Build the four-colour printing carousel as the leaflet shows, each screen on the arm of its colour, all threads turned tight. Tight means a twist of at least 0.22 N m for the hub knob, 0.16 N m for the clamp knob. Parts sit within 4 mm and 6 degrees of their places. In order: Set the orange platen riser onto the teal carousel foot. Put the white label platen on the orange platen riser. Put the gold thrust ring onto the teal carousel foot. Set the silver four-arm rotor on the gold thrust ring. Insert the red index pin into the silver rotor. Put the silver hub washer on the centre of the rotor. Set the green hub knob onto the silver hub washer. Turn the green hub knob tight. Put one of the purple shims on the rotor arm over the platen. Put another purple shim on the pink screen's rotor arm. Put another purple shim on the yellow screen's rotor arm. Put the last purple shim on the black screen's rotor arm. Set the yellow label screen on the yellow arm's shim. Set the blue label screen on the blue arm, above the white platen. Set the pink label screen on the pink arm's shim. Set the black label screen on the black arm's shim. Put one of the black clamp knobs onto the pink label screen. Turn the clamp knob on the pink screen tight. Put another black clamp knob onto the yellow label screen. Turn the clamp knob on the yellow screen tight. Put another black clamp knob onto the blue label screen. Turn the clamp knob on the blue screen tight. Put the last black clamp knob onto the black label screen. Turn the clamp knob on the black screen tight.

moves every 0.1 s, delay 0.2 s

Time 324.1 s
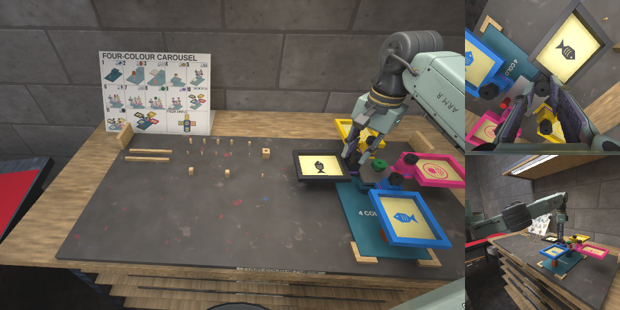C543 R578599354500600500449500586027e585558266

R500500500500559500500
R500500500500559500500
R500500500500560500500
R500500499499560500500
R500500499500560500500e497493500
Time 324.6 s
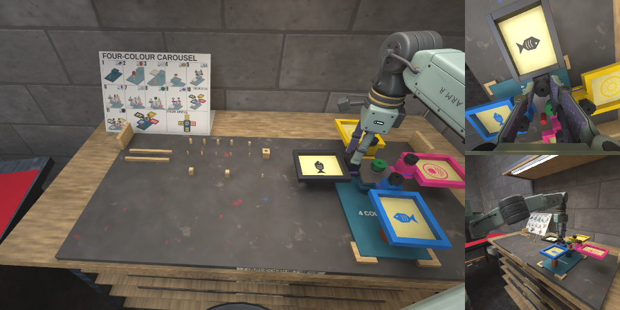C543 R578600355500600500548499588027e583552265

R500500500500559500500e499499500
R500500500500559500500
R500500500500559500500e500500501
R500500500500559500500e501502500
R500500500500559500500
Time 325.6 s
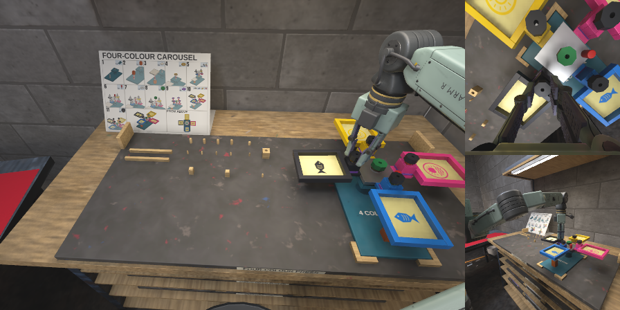C543 R578599354500600500552500414027e581548265

R500500500500560500500e501503500
R500500500500559500500
R500500500500559500500
R500500500500555500500
R500500500500537500500
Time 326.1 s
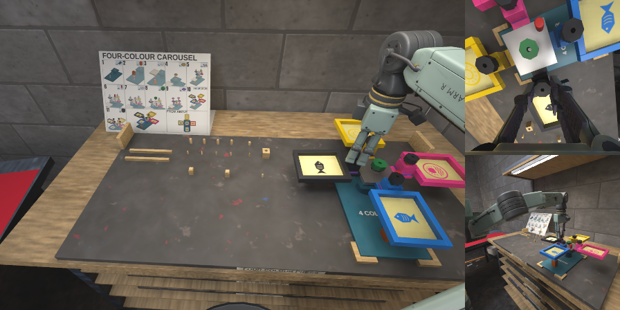C543 R578599354500600500451500413027e582548265

hold
hold
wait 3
R500501500
Re502504500
hold
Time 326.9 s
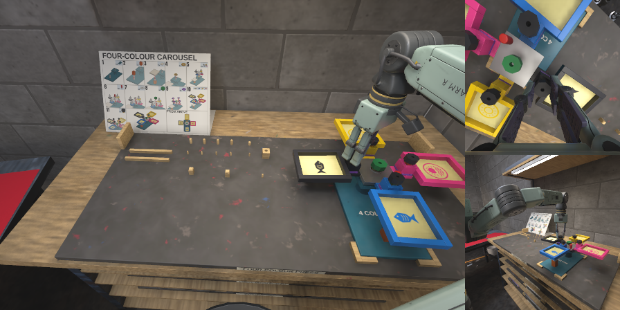C543 R578599354500600500414500449027e580544264

hold
R500501500500498500510
R500501500500493500508
R500501500500476500500
R500500500500458500500
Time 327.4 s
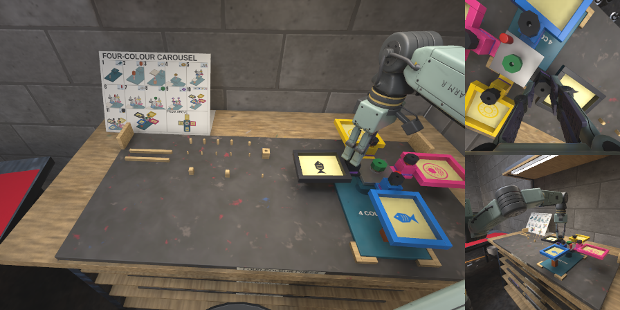C543 R578600354500600500415500447028e580545264

R500499500500447500500
R500500500500446500500
R500500501500444500500
R500500500500445500500
R500500500500445500500
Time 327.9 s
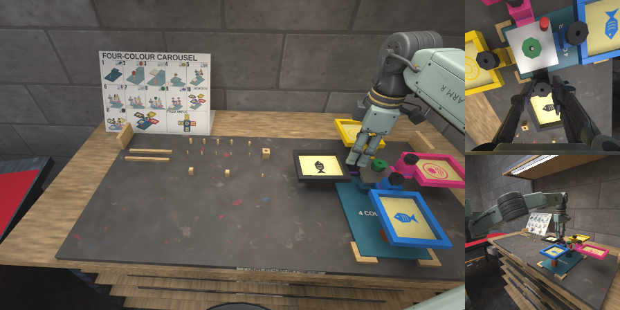C543 R578600354500600500477500403035e582550265

R500500500500445500500
R500500500500445500500
R500500500500446500500
R500500500500445500500
R500500500500445500500
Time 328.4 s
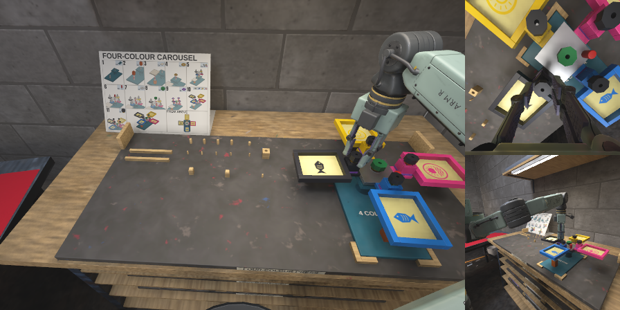C543 R578600354500600500568500427035e584555266

R500501500500445500500e500500499
R500501500500445500500
R500500500500446500500
R500500500500446500500e501504502
R500500501500445500500e498493500
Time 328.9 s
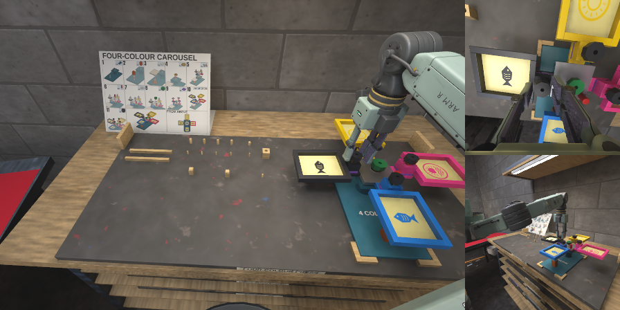C543 R578600354500600500599500515035e585558266

R500500500500445500500
R500499500500445500500
R500500500500444500500e501505501
R500500500500445500500e499495499
R500500500500445500500
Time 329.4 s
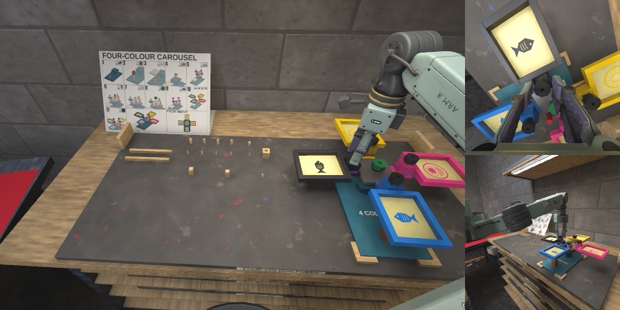C543 R578599354500600500543500590035e585558267

R500500500500445500500
R500501500500445500500e501505501
R500500500500444500500e499495498
R500499500500444500500
R500499500500444500500
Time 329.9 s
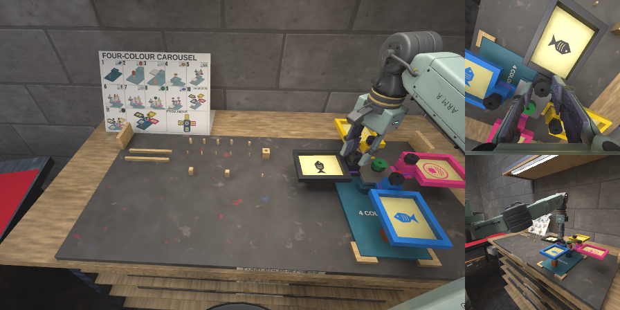C543 R578600354500600500450500586035e585559267

R500501500500448500465
R500501500500465500500
R500501500500487500500
R500501500500519500500
R500501500500544500500
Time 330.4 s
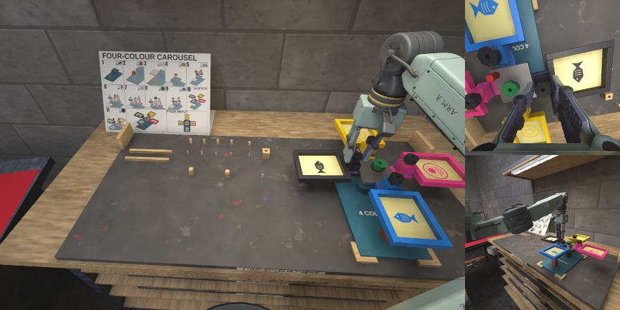C543 R578600354500600500403500524028e585561267

R500500500500557500500
R500500500500559500500e497487496
R500500500500560500500
R500500500500560500500
R500500500500559500500
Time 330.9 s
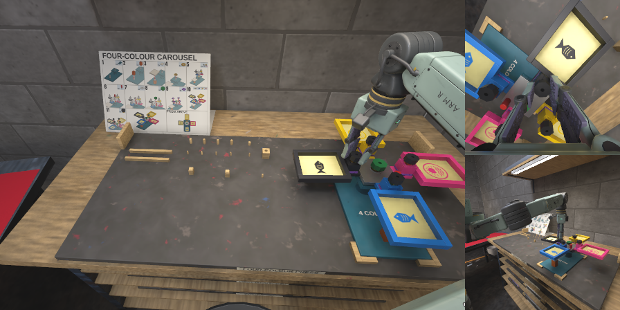C543 R578600354500600500451500587027e585557266

R500500500500560500500
R500500500500560500500
R500500500500559500500
R500500500500560500500e497492499
R500500500500559500500e499497500
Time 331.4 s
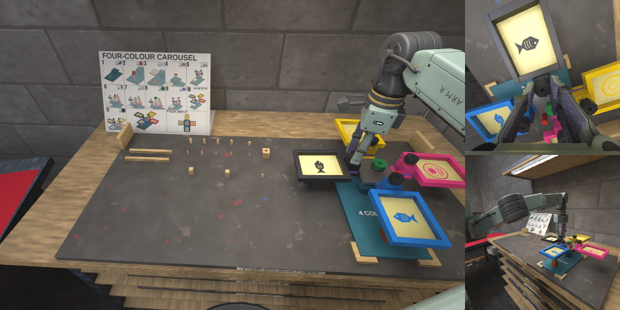C543 R578600354500600500551500586027e583551265

R500500500500559500500
R500500500500558500500e500501501
R500500500500559500500
R500500500500560500500e500500500
R500500500500560500500e501502501
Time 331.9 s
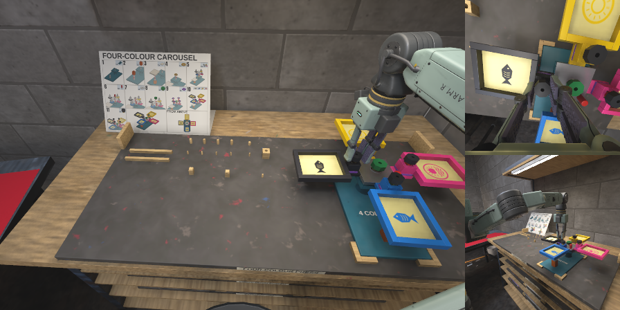C543 R578600354500600500600500500027e582548265

R500500500500559500500
R500500500500559500500e500500500
R500500500500560500500e501502500
R500500500500560500500
R500500500500559500500e500501500
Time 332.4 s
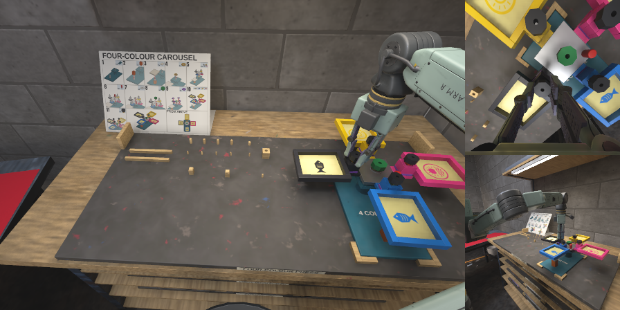C543 R578600355500600500549500413027e582548265

R500500500500559500500
R500500500500559500500e501503500
R500500499500559500500e502503500
R500500499500555500500
R501500500500536500500
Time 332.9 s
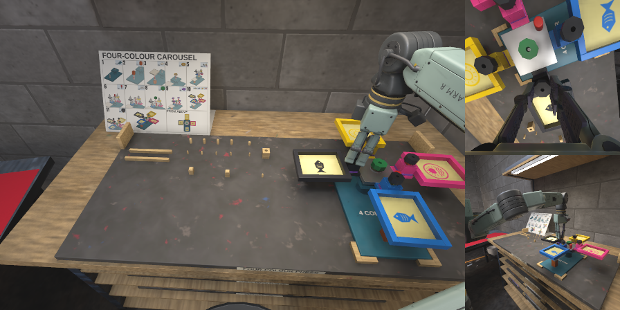C543 R578600355500600500450500414027e582548265

R500500500500514500500
hold
hold
R501500500500499500510
R501500500500494500508
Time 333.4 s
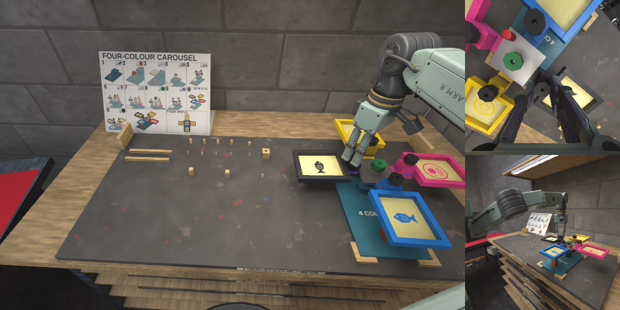C543 R578600354500600500418500442027e581547264

R500500500500475500500
R499500500500457500500
R499500500500446500500
R500500500500445500500
R500500500500445500500
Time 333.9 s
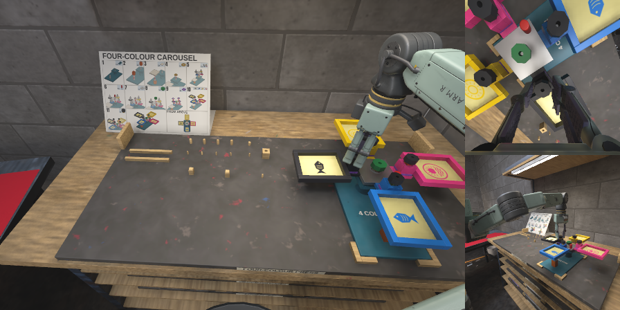C543 R578600354500600500448500414035e582549265

R500500500500445500500e504515503
R500500500500444500500
R500500500500445500500
R500500500500446500500
R500500500500444500500
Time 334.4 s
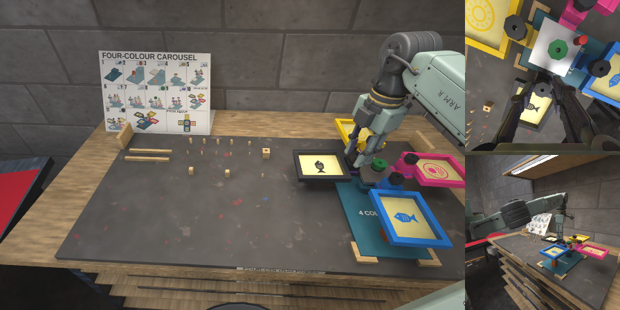C543 R578600354500600500542500409035e584556266

R500500500500445500500e500499499
R500500500500446500500
R500500500500445500500
R500501501500444500500e501505502
R500500500500445500500e499495498
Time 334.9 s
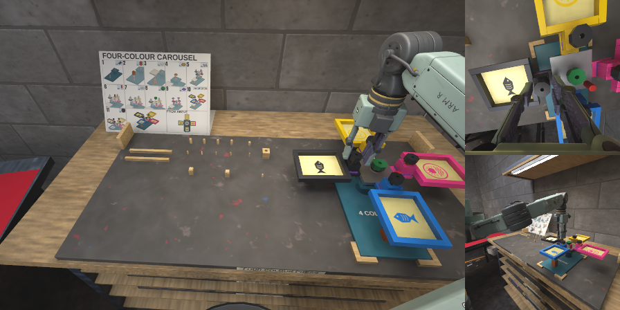C543 R578600354500600500599500484035e585558266

R500500499500446500500e499494498
R500499500500444500500
R500500501500444500500
R500500501500444500500e499497499
R500500499500445500500
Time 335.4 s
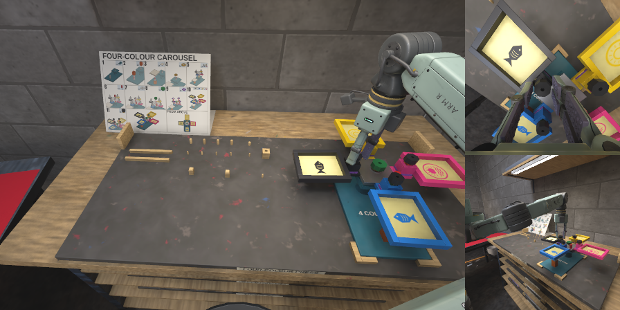C543 R578600354500600500568500573035e585559266

R500500499500444500500
R500501500500444500500e501505502
R500501501500445500500e499495499
R500499500500445500500e498492500
R500499500500445500500
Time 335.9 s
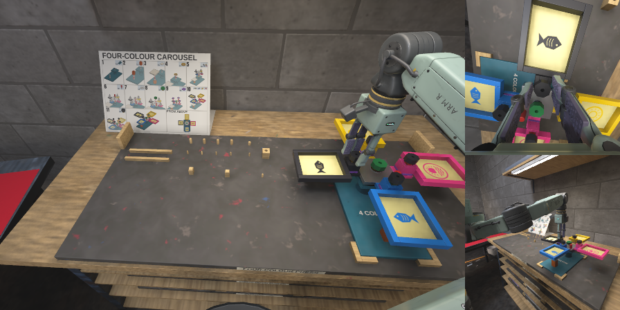C543 R578600354500600500478500597035e585559266

R500500500500444500500
R500500500500444500500
R500500500500448500465
R500501500500465500500
R500501500500488500500
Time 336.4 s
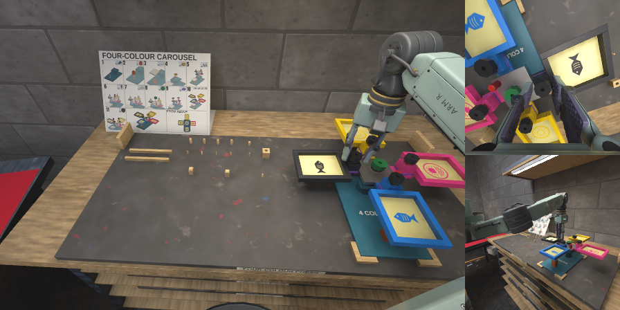C543 R578600354500600500407500536035e585560267

R500501500500517500500
R500500500500540500500
R500500500500552500500
R500500500500555500500
R500500500499555500500
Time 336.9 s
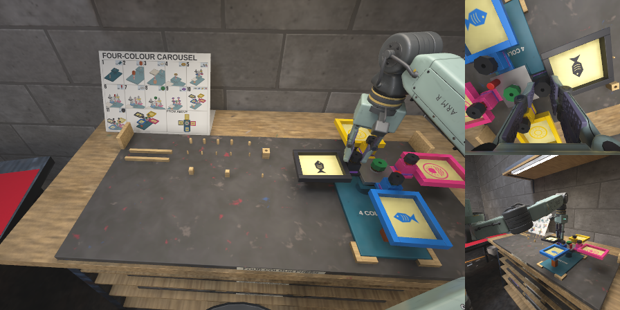C543 R578600354500600500413500550027e585561267

R500500500500555500500
R500500500500555500500
R500500499500556500500
R500500499499554500500
R500500499499555500500
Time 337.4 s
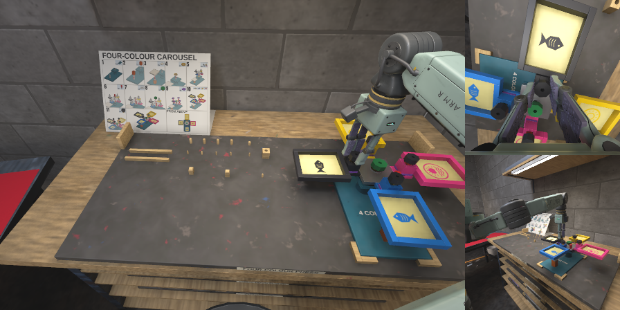C543 R578600355500600500492500600027e584556266

R500500500500555500500
R500500500500555500500
R500500500500555500500
R500500500500555500500e498495500
R500500500500555500500
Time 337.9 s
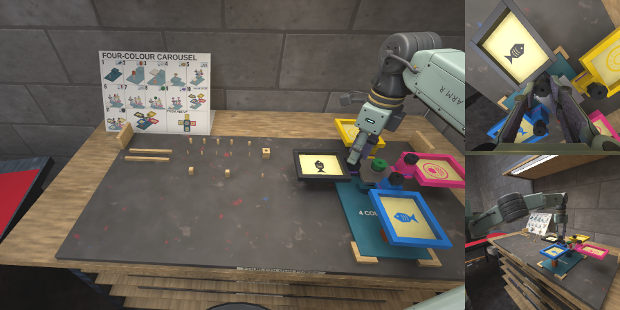C543 R578600354500600500577500564027e583550265

R500500500500555500500e498495500
R500500500500555500500e501502501
R500500500500556500500
R500500500500554500500e500499500
R500500500500555500500e501504501
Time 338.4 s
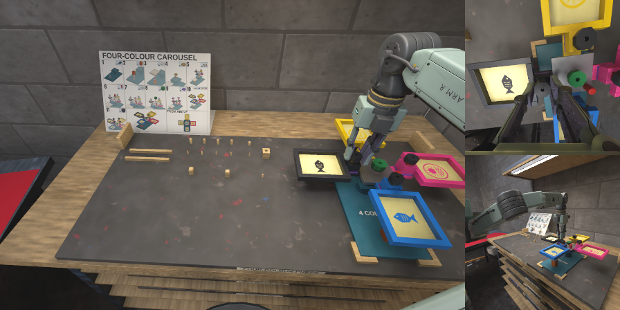C543 R578600354500600500596500472027e582548265

R501500500500554500500
R501500500500554500500e499497499
R501500500500555500500e501501500
R500500500500554500500
R500500500500554500500e500501500
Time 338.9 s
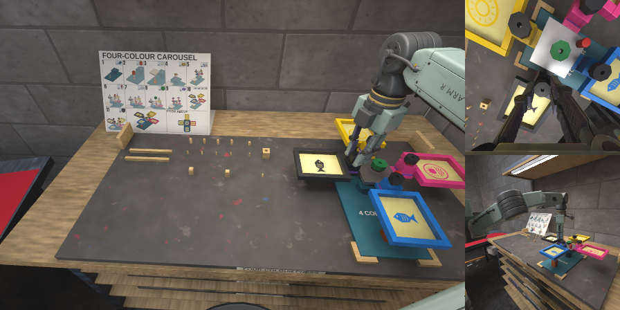C543 R578600354500600500531500405027e582548265

R500500500500552500500e501503500
R500500499500535500500
R500500499499515500500
hold
hold
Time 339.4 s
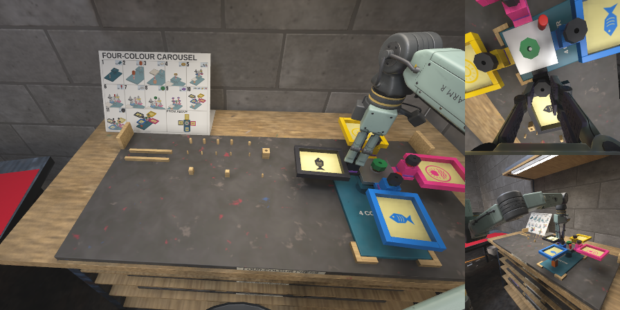C543 R578600355500600501457501410027e582549264

hold
R499500498499498500500
R499500498499495500500
R499500499
R499500500500498500500
hold
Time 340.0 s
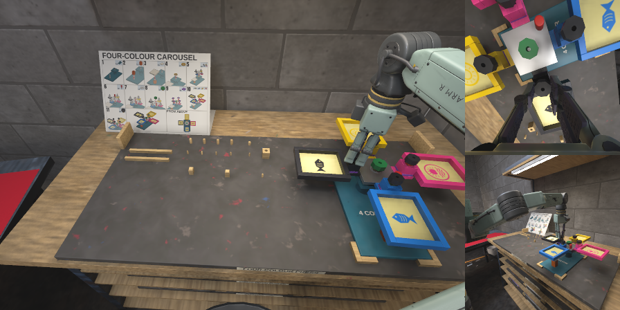C543 R578600355500600500459500409027e582549265

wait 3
R499499501
hold
hold
R499499500501499500500
R499499500501498500510
R499499500501498500509
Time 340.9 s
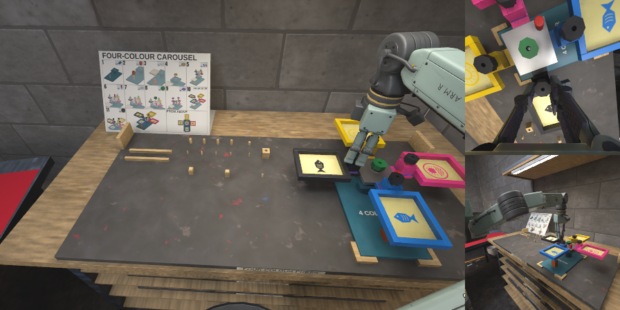C543 R578600355500600499460499408027e582549265

hold
hold
R500499500
R500490500
R500478499500500500511
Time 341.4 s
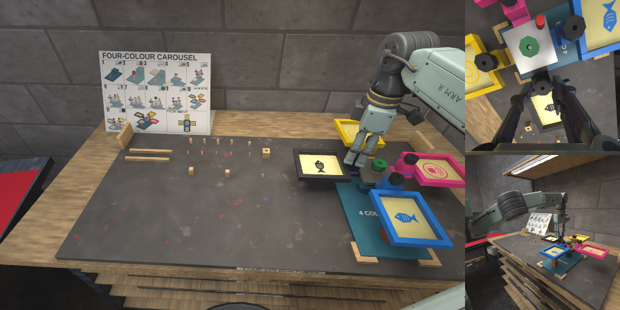C543 R578600355500600500462500408036e582549265

R498468496
R495465493500500500523e495488498
R493464491e499496498
R493464490500500500522e499497499
R493464489e498496499
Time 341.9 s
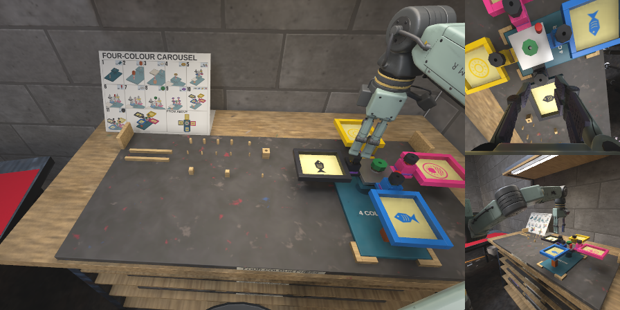C543 R577588353500600500462500408048e580544264

R493469490e497494500
R495481494e498496501
R498493498
hold
hold
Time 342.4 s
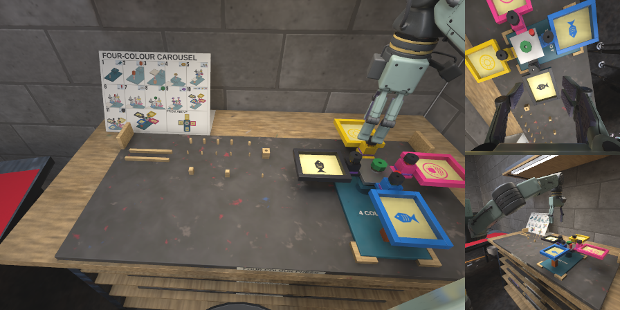C543 R573572348500600501462501408070e579542263

hold
hold
R501501500
hold
hold
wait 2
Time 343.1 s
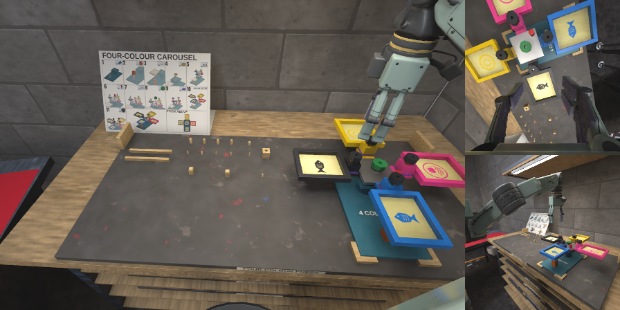C543 R573572348500600500462500408070e579542263

hold
hold
hold
hold
hold
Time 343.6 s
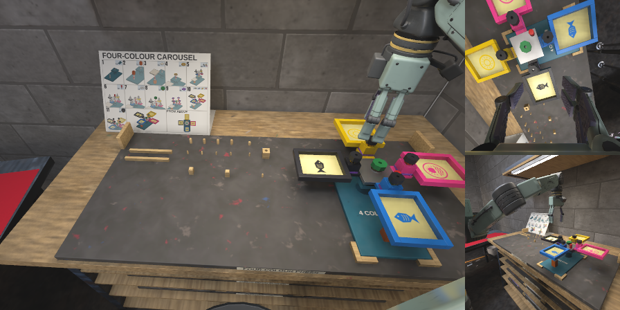C543 R573573348500600500462500408070e579542263

hold
hold
hold
hold
hold
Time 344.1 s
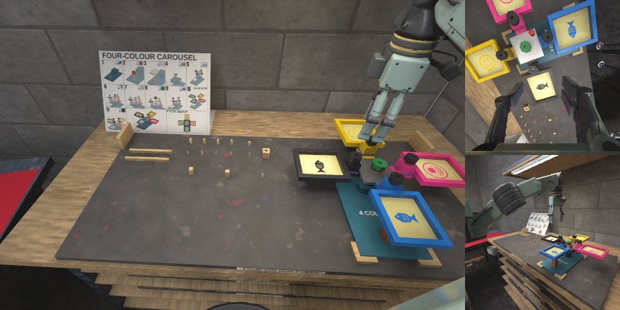C543 R573572348500600500462500408070e579542263

done
